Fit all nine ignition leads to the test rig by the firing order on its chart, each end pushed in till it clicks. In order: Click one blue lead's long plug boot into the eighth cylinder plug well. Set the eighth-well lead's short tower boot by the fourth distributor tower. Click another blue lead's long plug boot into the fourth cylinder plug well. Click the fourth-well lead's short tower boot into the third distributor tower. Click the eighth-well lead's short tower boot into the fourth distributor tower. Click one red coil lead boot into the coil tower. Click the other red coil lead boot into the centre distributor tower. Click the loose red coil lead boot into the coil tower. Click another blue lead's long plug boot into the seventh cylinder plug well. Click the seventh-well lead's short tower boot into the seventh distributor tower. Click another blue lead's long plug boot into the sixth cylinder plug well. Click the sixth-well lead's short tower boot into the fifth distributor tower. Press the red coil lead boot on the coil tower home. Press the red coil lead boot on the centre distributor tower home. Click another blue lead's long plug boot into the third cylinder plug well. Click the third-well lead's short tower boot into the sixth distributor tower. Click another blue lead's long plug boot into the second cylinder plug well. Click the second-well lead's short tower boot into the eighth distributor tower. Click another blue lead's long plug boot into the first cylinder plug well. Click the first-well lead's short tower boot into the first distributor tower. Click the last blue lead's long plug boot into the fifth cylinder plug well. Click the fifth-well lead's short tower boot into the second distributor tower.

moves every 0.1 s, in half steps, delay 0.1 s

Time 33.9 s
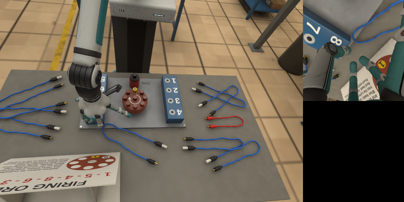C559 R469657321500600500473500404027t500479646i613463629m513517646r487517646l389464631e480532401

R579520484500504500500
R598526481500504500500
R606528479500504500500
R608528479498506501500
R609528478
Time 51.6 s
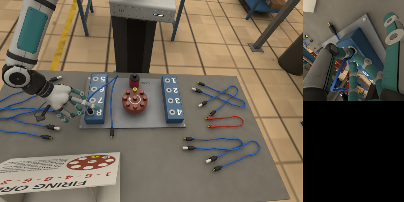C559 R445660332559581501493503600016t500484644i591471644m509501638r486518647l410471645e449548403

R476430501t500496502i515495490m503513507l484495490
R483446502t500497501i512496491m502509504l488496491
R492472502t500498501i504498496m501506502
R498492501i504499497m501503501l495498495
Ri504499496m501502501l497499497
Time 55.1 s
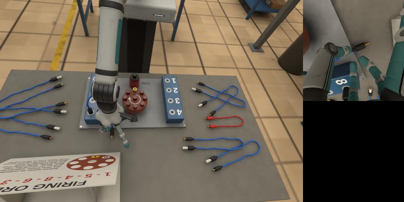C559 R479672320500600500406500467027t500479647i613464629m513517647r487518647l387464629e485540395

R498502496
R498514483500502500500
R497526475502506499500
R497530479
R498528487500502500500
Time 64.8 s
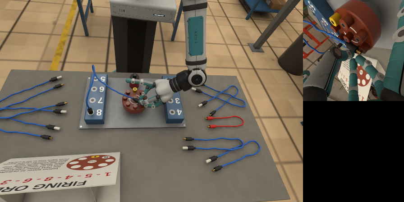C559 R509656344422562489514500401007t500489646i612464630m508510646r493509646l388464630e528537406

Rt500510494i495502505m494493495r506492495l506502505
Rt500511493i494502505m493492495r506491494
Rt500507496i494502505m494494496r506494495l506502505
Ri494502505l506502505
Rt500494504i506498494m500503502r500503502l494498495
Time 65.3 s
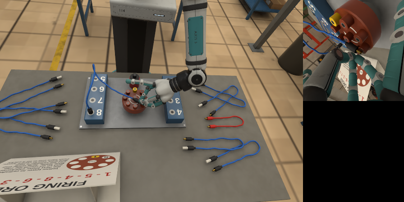C559 R509656344422562489514500401000t500495643i606466635m506506644r494506644l394466635e528537406

Rt500497501i506498494m499501500r501501500l493498494
Rt500503498i503499497m496497497r504497497l498499499
Rt500497502i502499498m500502501r500502501l496499497
Rt500494503m501504502r499505502
R508486503t500490503i504499497m503507502r497507502l497499497
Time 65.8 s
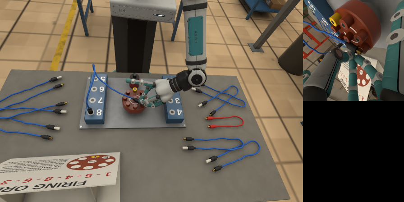C559 R509656344422562489514500401003t500491645i606466635m507507645r493507646l389464631e528537406

R518470505t500490501m505508501r495508501
R521458506t500489500m506509500r494509500
R519452506t500489500i504498496m507510500r493510500
R513428505t500489500m507510500r493510500
R506404504t500490500m507509500r493509500
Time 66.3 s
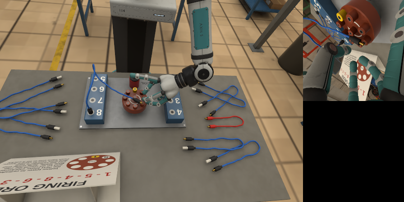C559 R514646345422562489515500401033t500475647i611464631m514519646r486519646l387464629e528530411

R501402502i501500499
R501418502
R501450502
hold
hold
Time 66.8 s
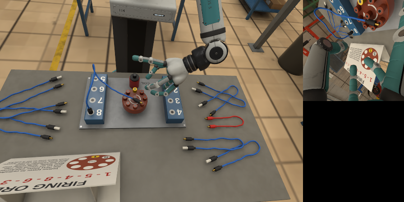C559 R515627345422562489514500401050t500467647i612463629m520527646r480527646l387464629e524521418

hold
hold
B501506500
B504517500
B507530499
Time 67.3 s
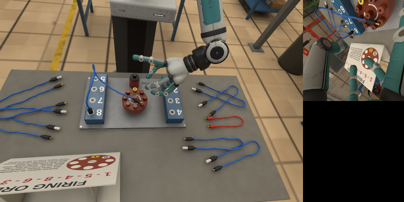C559 R516627345422562489514500401051t500467647i612463629m520527646r480527646l387464629e528521417

R504500500 B510542499
B512551500
B514556500
B514558499
B513557499
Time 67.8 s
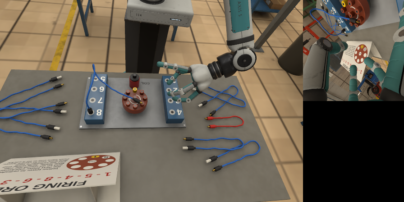C559 R539627339422562489514500401051t500467647i612463629m520527646r480527646l387464629e549521411

B512551499
B510542500
B508531500
B505518500
hold
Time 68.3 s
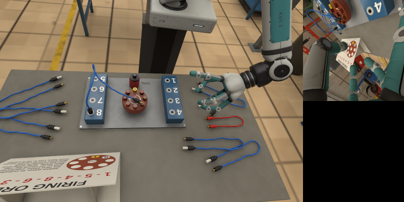C559 R566627332422561489514500401051t500467647i612463629m520527646r480527646l387464629e575520405

hold
hold
hold
hold
hold
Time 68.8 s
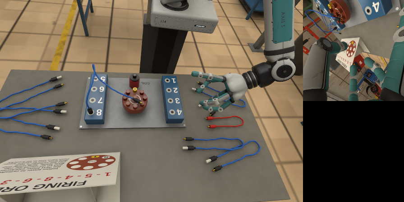C559 R565627332422562489514500401051t500467647i612463629m520527646r480527646l387464629e575521404

hold
hold
R498512492513490498500
R501528479528478498500
R500544469539468499500
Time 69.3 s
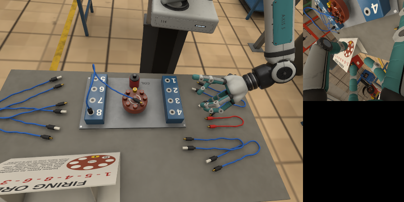C559 R566630329423563490522511403051t500467647i612463629m520527646r480527646l387464629e576523402

R499552462547460497500
R499556458549456496500
R501558457549454496500
R501558457549452496500
R501558457548450494500
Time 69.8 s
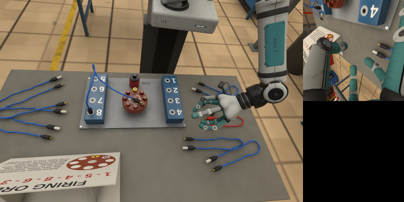C559 R567646317429570491557549435051t500467647i612463629m520527646r480527646l387463629e576536392

R499558458547450495500
R499558458545448496500
R502558459542448495500
R502556459540450496500
R499546467534456497500
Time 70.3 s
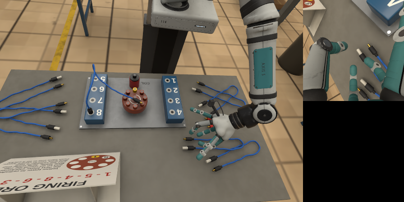C559 R568663305436577491577563493051t500467647i612463629m520527646r480527646l387463629e576551384

R499534476525466497500
R498516487512480497500
hold
hold
hold
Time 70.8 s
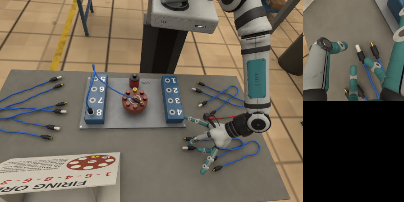C559 R568668301440579489578561514051t500467647i612463629m520527646r480527646l387463629e575555382

R491516500500510500500
R484534499500520500500
R485540501500518500500
R489532501498510501500
R495528503500506500500
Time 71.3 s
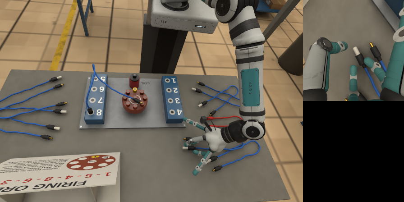C559 R565676301438579497579562504051t500467647i612463629m520527646r480527646l387463629e574565379

R497524504500502500500
R496514502
hold
hold
Rm495494501r505494501
hold
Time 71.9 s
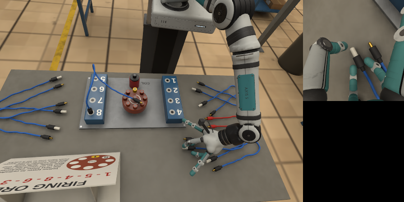C559 R565679301438579498578562504050t500467647i614462627m520526646r480526646l387463629e574568378

R499500503m495494501
Rm495494501
Rm494494500r503499500
Rm494495500
Rm493495500
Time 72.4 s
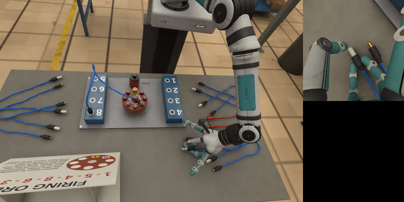C559 R565680301438579498578562504040t500467647i614461627m515519649r483521648l387463629e574569379

Rm491495499
hold
Rm493497498
hold
hold
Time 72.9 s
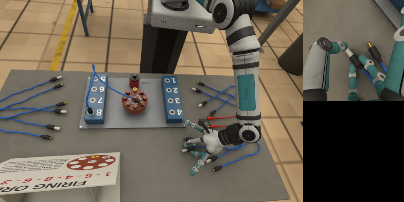C559 R565680301438579498578562504038t500467647i614461627m512515650r481521649l387463629e574568379

R498490501
R498480501
R496472502
R497468504
R498460501
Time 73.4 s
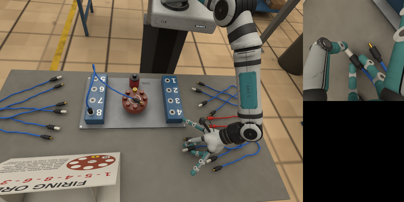C559 R565676301438579497579562504038t500467647i613463629m512515650r481521649l387463629e574564379

R499460503
R498472501
hold
hold
hold
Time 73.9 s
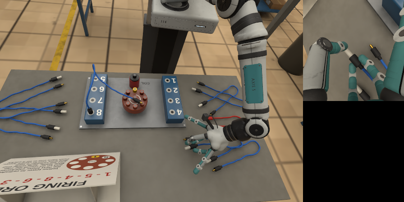C559 R565669301438579497579562504038t500467647i613463629m512515650r481521649l387463629e574560380

Rt500511500
Rt500510503
Rt500510502
Rt500513499
hold
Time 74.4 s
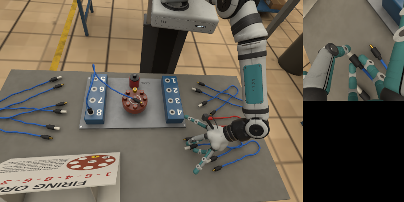C559 R565669301438579497579562504029t500480649i613463629m512515650r481521649l387463629e574560380

hold
Rt500503499
hold
hold
R492482524499502494500
R484466545500504487500
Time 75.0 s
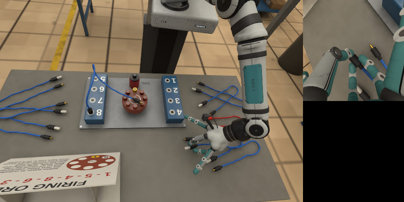C559 R565668303440580498580561503024t500488646i613463629m512515650r481521649l387463629e573556381

R478452560500506482500
R475450568499508480500
R472450570501508479500
R469456569505508478500
R469470555520516468500
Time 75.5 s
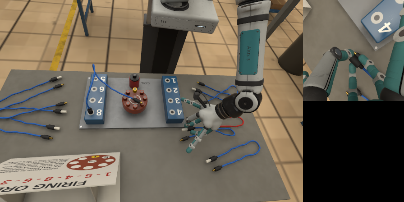C559 R559657319453588500588547498024t500488646i613463629m512515650r481521649l387463629e566535389

R472480538537522457500
R471488527539524448500
R470490530532526442500
R469492533520526437500
R468492534509528433500
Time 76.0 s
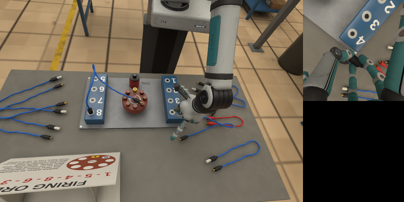C559 R553653331505595532599500484024t500488646i613463629m512515650r481522649l387463629e545528389

R467492536499530434500
R468494536487532437500
R472500534477534444500t500499501
R474504528472534451500m496500499
R478508524474528466500m496501500r504497499
